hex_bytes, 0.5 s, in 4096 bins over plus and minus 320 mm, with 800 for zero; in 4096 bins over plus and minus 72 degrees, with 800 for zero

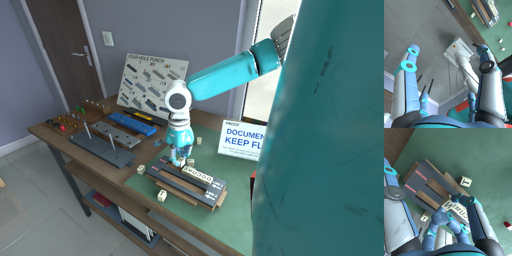R -36 382 422, 0 100 0, 86 0 -52, 73, tips 0 -104 101, 16 0 124, 0 -17 79, -16 0 124. L -202 -11 104, 0 100 0, 50 0 87, 126, tips 0 73 123, 73 0 123, 0 -73 123, -73 0 123. Base. Head -60 32. Camera 466, 0 53 85, 100 0 0

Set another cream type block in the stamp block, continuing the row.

7E28048698007FF80F6C3800800800800800800800800800800800800800800800800800800000800800800800800800800800800800800800800800800800800
